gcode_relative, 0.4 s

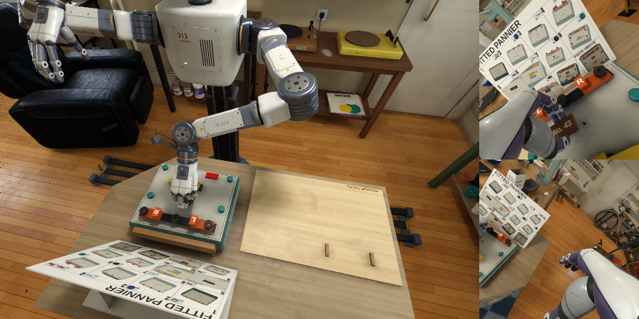R 408 -265 451, 0 0 -100, 100 0 0, 96, tips 15 -12 123, 21 106 124, 4 106 125, -13 107 122, -28 104 102. L 571 61 121, -1 1 -100, -100 -4 1, 26, tips 14 -27 124, 24 -67 125, 7 -68 125, -10 -43 56, -22 -42 51. Base. Camera 889 315 772, -61 -13 -78, -21 98 -1

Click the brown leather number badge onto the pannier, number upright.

T2 G91 G1 X3.1 Y-3.8 Z-10.1 A-0.3 B-0.2 C-1.1 S11.1
